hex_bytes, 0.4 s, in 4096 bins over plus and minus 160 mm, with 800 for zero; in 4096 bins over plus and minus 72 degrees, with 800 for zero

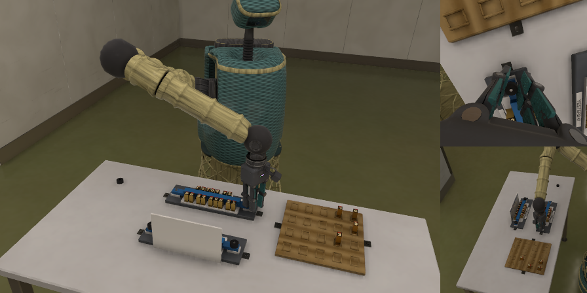R 125 771 1012, 1 100 0, -75 0 -66, 24. Base. Camera 1703, 1 49 87, 100 -2 0

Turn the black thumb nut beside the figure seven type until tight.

7FB81C8027FE7FE8E3DF9800800800
